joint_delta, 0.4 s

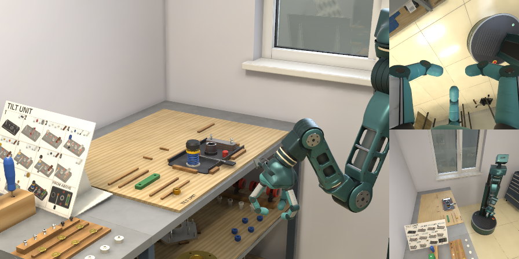R joints -5 15 134 -17 -110 -166, 433 -1 882, 0 0 -100, -94 35 0, 44, tips 0 -30 137, 26 15 137, -26 15 136. Torso joints 595. Base. Camera 1202 1264 1629, -36 -87 -33, -92 39 0

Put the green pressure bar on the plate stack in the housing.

R502500501502500499499t500500500i500500500m500500500 B584490353
